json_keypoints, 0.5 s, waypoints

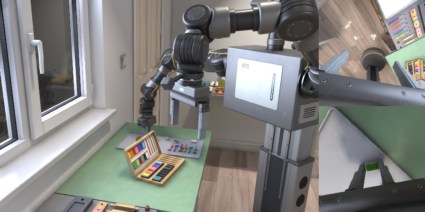R 190 -747 22, 0 0 -100, -99 -17 0, 33. L 598 177 457, 0 0 -100, 0 -100 0, 110. Base. Camera 1089 809 756, -51 -81 -29, -85 53 2
{"right": {"points": [190.0, -747.0, 141.8, 216.1, -742.6, 21.8, 164.0, -751.4, 21.7]}, "left": {"points": [598.3, 177.4, 577.3, 598.3, 112.4, 457.3, 598.3, 242.4, 457.3]}, "base": [0.0, 0.0, 0.000]}

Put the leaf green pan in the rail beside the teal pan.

{"right": {"points": [189.8, -743.4, 159.9, 213.1, -739.5, 39.9, 166.3, -747.0, 39.9]}, "left": {"points": [598.3, 177.5, 577.3, 598.3, 112.5, 457.3, 598.3, 242.5, 457.2]}}
